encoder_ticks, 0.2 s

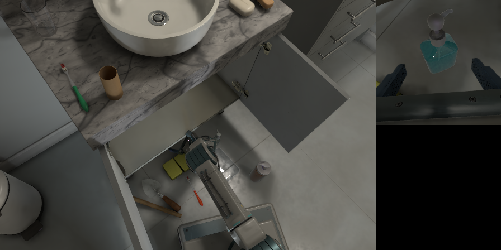R joints -17 94 -26 74 -47 -61 32, 687 121 80, 51 61 -60, 77 -63 0, 106. Torso joints 28. Camera 128 266 1496, 41 -15 -90, -24 -97 5
1859,3121,1747,2888,1510,1352,2418,106,28

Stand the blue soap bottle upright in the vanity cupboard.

1864,3148,1748,2822,1489,1366,2443,106,28
